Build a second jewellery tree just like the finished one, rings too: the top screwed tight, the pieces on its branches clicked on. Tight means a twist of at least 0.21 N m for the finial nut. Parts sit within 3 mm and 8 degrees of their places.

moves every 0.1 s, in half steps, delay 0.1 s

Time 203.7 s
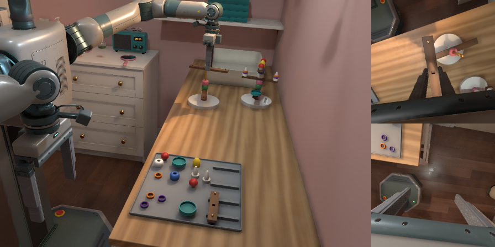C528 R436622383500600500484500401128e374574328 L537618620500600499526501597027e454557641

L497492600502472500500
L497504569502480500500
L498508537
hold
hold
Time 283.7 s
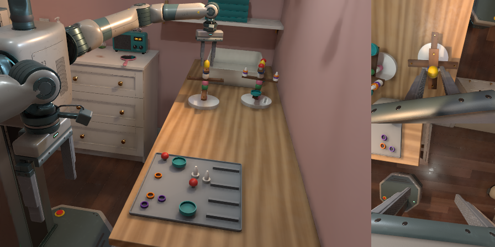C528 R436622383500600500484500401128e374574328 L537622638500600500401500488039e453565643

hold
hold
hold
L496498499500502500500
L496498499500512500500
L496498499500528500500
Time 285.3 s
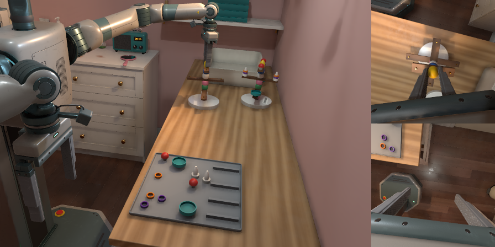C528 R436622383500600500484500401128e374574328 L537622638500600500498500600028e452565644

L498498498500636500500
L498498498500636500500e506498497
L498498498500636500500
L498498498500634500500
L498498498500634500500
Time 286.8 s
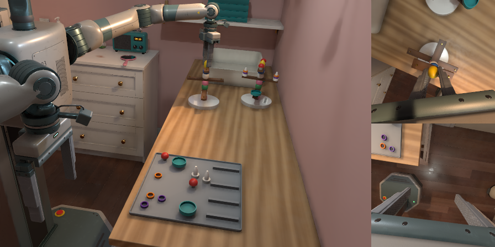C528 R436622383500600500484500401128e374574328 L537622638500600500538500408028e453565643

hold
hold
hold
hold
L496498499500500500514
L496498499500500500511
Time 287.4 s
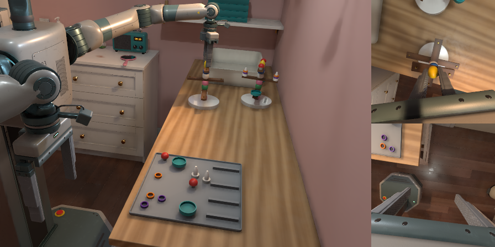C528 R436622383500600500484500401128e374574328 L537622638500600500528500404028e453566643

hold
hold
L498498500500492500500
L498498500500482500500
L498498498500454500500
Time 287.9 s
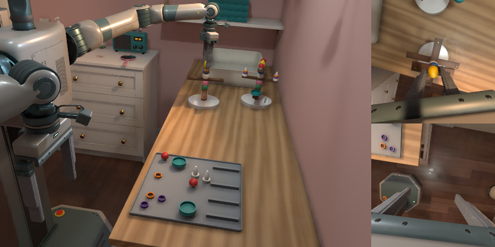C528 R436622383500600500484500401128e374574328 L537622638500600500529500404039e453566643

L498498498500418500500
L498498498500388500500
L498498500500372500500e502494498
L498496500500366500500
L498496500500364500500
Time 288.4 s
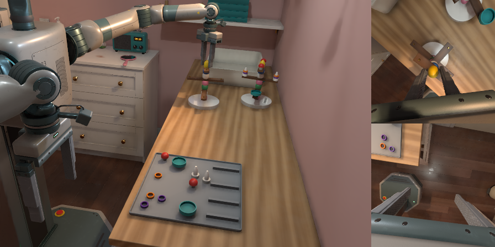C528 R436622383500600500484500401128e374574328 L537622638499600500583500444039e453565643

L498498498500364500500
L498498498500366500500
L498498500502366500500
L498498500502366500500e500494498
L498498500500364500500
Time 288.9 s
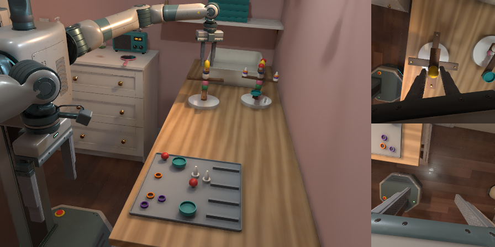C528 R436622383500600500484500401128e374574328 L537622638499600500593501538039e453566643

L498498498500364498500
L498498498500364498500
L498498498500366500500
L498496500500366500500e504494497
L498498500500366500500
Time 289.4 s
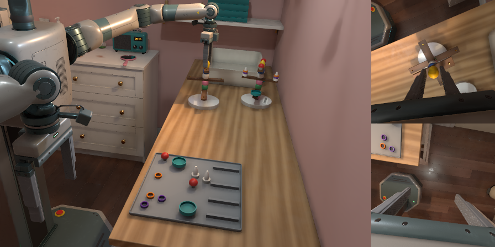C528 R436622383500600500484500401128e374574328 L537622637500600500519500598039e453565643

L498498500500366500500
L498498498500366500500
L498496498500364500500
L498496498500364500500e502496498
L498498500500364500500
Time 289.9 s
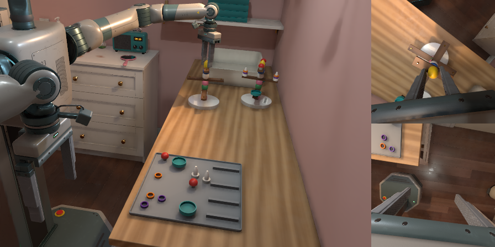C528 R436622383500600500484500401128e374574328 L537622637500600500429500570039e452565644

L498498500500366500500
L498498500500382500500
L498498498500414500500
L498498498500448500500
hold
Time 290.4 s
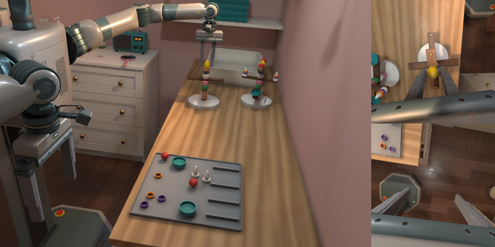C528 R436622383500600500484500401128e374574328 L537622637500600500400500494039e452565644

hold
hold
L498498500500500500471
hold
hold
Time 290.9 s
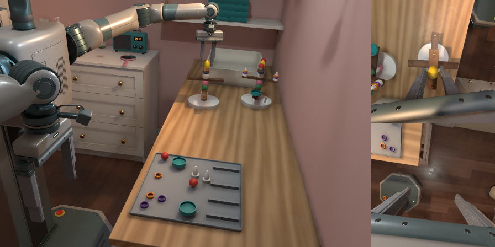C528 R436622383500600500484500401128e374574328 L537622637500600500401500487028e452565643

hold
L496498501500506500500
L496498501500518500500
L496498499500544500500e504494497
L496498499502578500500
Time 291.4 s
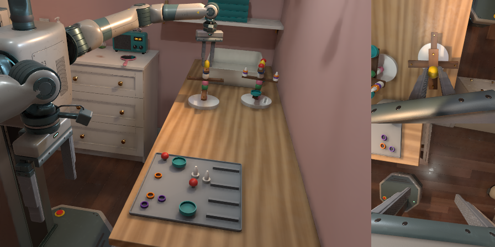C528 R436622383500600500484500401128e374574328 L537622637500600500400500493028e452565644

L498498498502606500500
L498498498500622500500
L498498498500626500500
L498498500500626500500
L498498500500626500500e502498498
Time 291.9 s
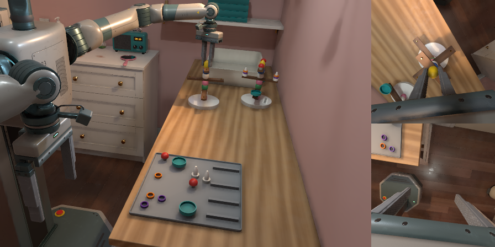C528 R436622383500600500484500401128e374574328 L537622637500600500424500565028e452565644

L498498500500626500500
L498498498500626500500
L498498498500628500500
L498498498500628500500
L498498498500628500500e502500498
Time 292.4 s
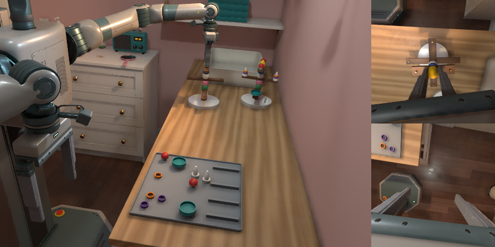C528 R436622383500600500484500401128e374574328 L537622638500600500506500600028e452565644

L498498498500626500500
L498498498500626500500
L498498498500612500500
L498498498500584500500
L498498498500552500500
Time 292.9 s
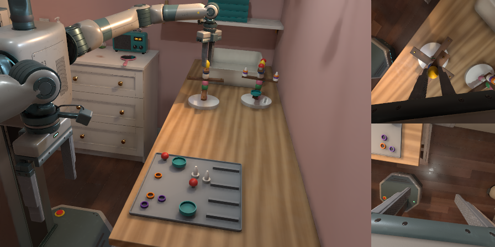C528 R436622383500600500484500401128e374574328 L537622638500600500584500554028e453566643

hold
hold
hold
hold
L498498498500524500500
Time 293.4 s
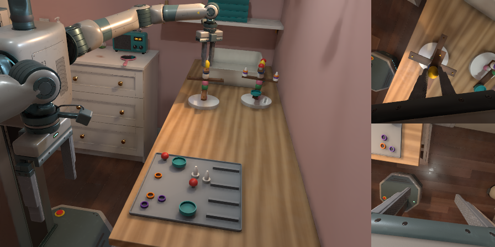C528 R436622383500600500484500401128e374574328 L537622638500600500589500545028e453566643

L498498498500546500500e502494498
L498498498500566500500
L497498496500570500500
L497498496500572500500
L497498496500572500500
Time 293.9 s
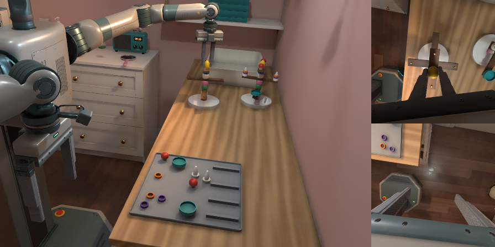C528 R436622383500600500484500401128e374574328 L537622638500600500600500506028e453565643

L496498499500572500500
L496498501500568500500
L496498501500548500500
hold
hold
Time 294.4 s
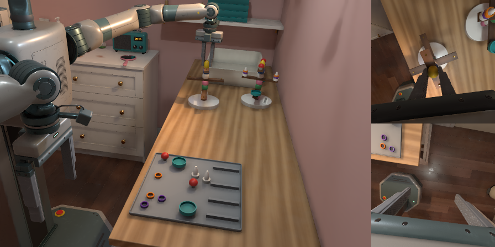C528 R436622383500600500484500401128e374574328 L537622637500600500594500466028e453566644

hold
hold
L498498498500502500514
L498498498500502500511
hold
